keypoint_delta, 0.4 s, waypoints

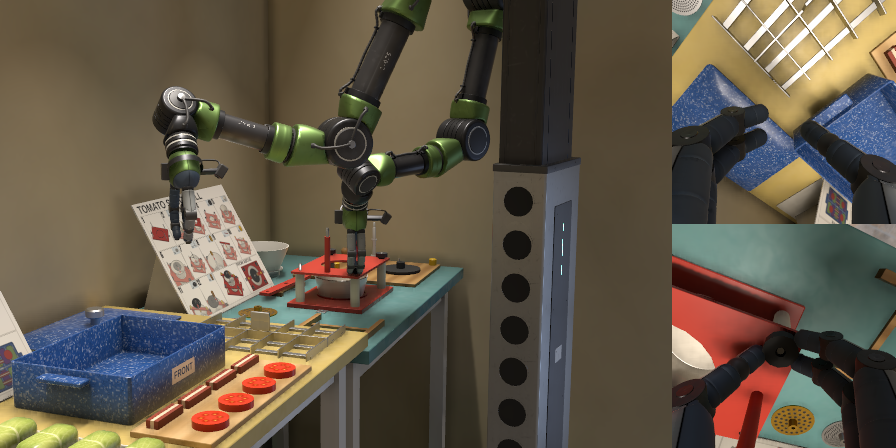R 42 427 2030, 0 100 0, 9 0 -100, 21, tips 0 -24 145, 12 17 145, -12 12 146. L -283 283 1649, 0 100 0, 36 0 -93, 27, tips 0 23 145, 12 -21 147, -12 -21 147. Base. Camera 536, 0 16 99, 100 0 0

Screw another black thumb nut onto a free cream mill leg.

R519500485500499508501499494t500497500i500504500m500504500 L499500501501499502504500494t500500501i500500500m500500500 B500500500
